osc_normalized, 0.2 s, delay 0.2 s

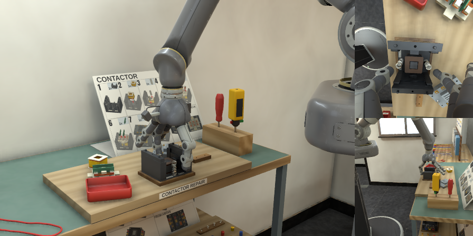R 549 -161 927, 0 0 -100, 89 -45 0, 101, tips 0 -64 176, 30 125 157, 0 60 178, -30 121 160. Base. Camera 102 807 1321, 39 -88 -25, -91 -41 1

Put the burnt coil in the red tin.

[0.000, 0.000, 0.000, 0.000, 0.000, 0.000, -0.19, 0.000, 0.048, 0.000, 0.000, 0.000, 0.000, 0.000, -0.050, 0.000, 0.000, -0.009, 0.009, 0.000, 0.000, 0.000]
